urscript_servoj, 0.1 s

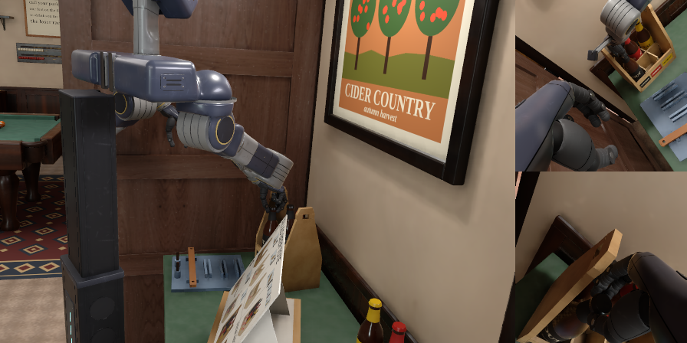R joints -21 62 -78 47 19 -78 92, 560 127 230, 7 -2 -100, 96 -27 8, 18, tips 14 30 124, 24 62 125, 4 64 125, -10 43 56, -22 42 51. L joints 107 56 -56 121 91 -100 -24, 303 363 443, 0 -1 -100, -87 50 0, 31, tips 15 -24 125, 24 -70 125, 7 -70 125, -10 -40 66, -22 -39 59. Torso joints 796. Base. Camera -406 -1053 788, 58 77 -27, 81 -59 6
servoj([-0.3596, 1.0877, -1.3602, 0.8285, 0.3391, -1.3619, 1.6098]) # right
rq_move(206) # right
set_thumb([0.014, 0.030, 0.124]) # right
set_index([0.024, 0.062, 0.125]) # right
set_middle([0.004, 0.064, 0.125]) # right
set_ring([-0.010, 0.043, 0.056]) # right
set_little([-0.022, 0.042, 0.051]) # right
servoj([1.8593, 0.9827, -0.9796, 2.1162, 1.5922, -1.7485, -0.4126]) # left
rq_move(172) # left
set_thumb([0.015, -0.024, 0.125]) # left
set_index([0.024, -0.070, 0.125]) # left
set_middle([0.007, -0.070, 0.125]) # left
set_ring([-0.010, -0.040, 0.066]) # left
set_little([-0.022, -0.039, 0.059]) # left
set_torso([0.796])
set_base([0.000, 0.000, 0.0000])

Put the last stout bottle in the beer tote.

servoj([-0.3583, 1.0851, -1.3616, 0.8288, 0.3383, -1.3595, 1.6114]) # right
rq_move(194) # right
set_thumb([0.014, 0.026, 0.124]) # right
set_index([0.024, 0.065, 0.125]) # right
set_middle([0.004, 0.067, 0.125]) # right
servoj([1.8586, 0.9836, -0.9789, 2.1166, 1.5930, -1.7485, -0.4111]) # left
rq_move(173) # left
set_middle([0.007, -0.069, 0.125]) # left
set_little([-0.021, -0.039, 0.059]) # left
